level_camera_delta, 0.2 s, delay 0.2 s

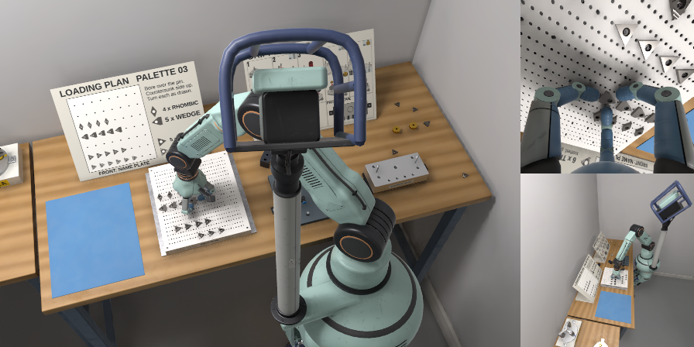R -207 1382 832, -1 100 0, -96 -1 -27, 27, tips 0 -21 131, 19 11 133, -19 10 132. Base. Camera 1409, 0 83 56, 100 1 0

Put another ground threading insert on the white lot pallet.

R500491500500500500502t500498502i500500500m500501501 B500500500
